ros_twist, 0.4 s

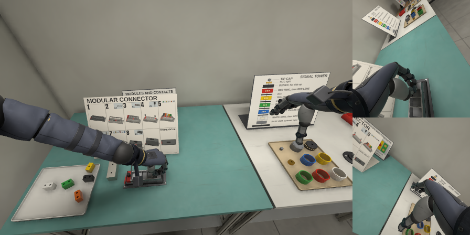R 408 -366 336, 0 0 -100, 100 0 0, 96, tips 15 -12 123, 21 106 124, 4 106 125, -13 107 122, -28 104 102. L 444 33 56, 0 0 -100, -36 93 0, 4, tips 17 -37 124, 24 -56 125, 5 -56 124, -10 -41 57, -22 -41 51. Base. Head -6 43. Camera 132 -10 654, 73 -7 -68, -10 -99 0

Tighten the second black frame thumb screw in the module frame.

right_twist: {linear: {x: 0.000, y: 0.000, z: 0.000}, angular: {x: 0.00, y: 0.00, z: 0.00}}
right_gripper: {position: 0.096}
right_thumb: {thumb_x: 0.000, thumb_y: 0.000, thumb_z: 0.000}
right_index: {index_x: 0.000, index_y: 0.000, index_z: 0.000}
right_middle: {middle_x: 0.000, middle_y: 0.000, middle_z: 0.000}
right_ring: {ring_x: 0.000, ring_y: 0.000, ring_z: 0.000}
right_little: {little_x: 0.000, little_y: 0.000, little_z: 0.000}
left_twist: {linear: {x: 0.002, y: 0.000, z: 0.001}, angular: {x: 0.00, y: 0.01, z: -0.34}}
left_gripper: {position: 0.000}
left_thumb: {thumb_x: -0.001, thumb_y: -0.004, thumb_z: -0.002}
left_index: {index_x: 0.000, index_y: 0.000, index_z: 0.000}
left_middle: {middle_x: 0.000, middle_y: 0.000, middle_z: 0.000}
left_ring: {ring_x: -0.002, ring_y: -0.003, ring_z: -0.002}
left_little: {little_x: 0.000, little_y: 0.000, little_z: 0.000}
cmd_vel: {linear: {x: 0.000, y: 0.000}, angular: {z: 0.000}}
head: {pan: 0.00, tilt: 0.00}
